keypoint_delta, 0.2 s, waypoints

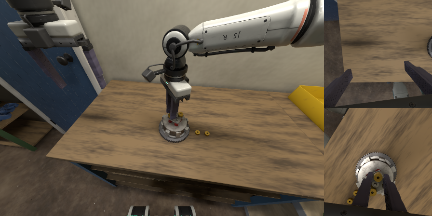R 38 334 295, 0 100 0, -36 0 93, 26. L -270 204 312, 0 100 0, 100 0 0, 128. Base. Head 0 46. Camera 456, 0 72 70, 100 0 0

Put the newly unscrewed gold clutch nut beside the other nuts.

R500500500492500525507500475 L500500500 B500500500 E500499
